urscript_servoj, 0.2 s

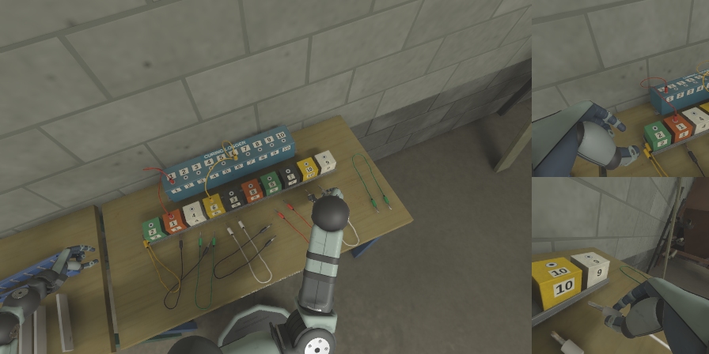R joints 127 28 -25 110 -1 41 52, 487 -511 860, 58 9 -81, 25 -97 7, 2, tips 13 30 105, 13 52 106, 5 38 54, -8 35 48. L joints 143 77 56 108 54 -13 -31, 506 303 1080, 8 -57 -82, -99 -14 0, 16, tips 13 -19 104, 12 -59 105, 5 -36 62, -8 -34 55. Torso joints 704. Base. Camera 121 -171 1915, 45 -12 -89, -37 -93 -6
servoj([2.2181, 0.4928, -0.4429, 1.9153, -0.0184, 0.7074, 0.9058]) # right
rq_move(248) # right
set_thumb([0.013, 0.030, 0.105]) # right
set_index([0.013, 0.052, 0.106]) # right
set_middle([0.005, 0.038, 0.054]) # right
set_ring([-0.008, 0.035, 0.048]) # right
servoj([2.5037, 1.3408, 0.9774, 1.8835, 0.9365, -0.2291, -0.5383]) # left
rq_move(205) # left
set_thumb([0.013, -0.019, 0.104]) # left
set_index([0.012, -0.059, 0.105]) # left
set_middle([0.005, -0.036, 0.062]) # left
set_ring([-0.008, -0.034, 0.055]) # left
set_torso([0.704])
set_base([0.000, 0.000, 0.0000])

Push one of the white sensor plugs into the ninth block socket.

servoj([2.2854, 0.4107, -0.5166, 1.9789, -0.0376, 0.6790, 0.7887]) # right
rq_move(255) # right
set_thumb([0.013, 0.038, 0.103]) # right
set_index([0.014, 0.045, 0.104]) # right
rq_move(206) # left
set_thumb([0.012, -0.019, 0.104]) # left
set_middle([0.005, -0.037, 0.062]) # left
set_base([0.000, 0.000, 0.0001])
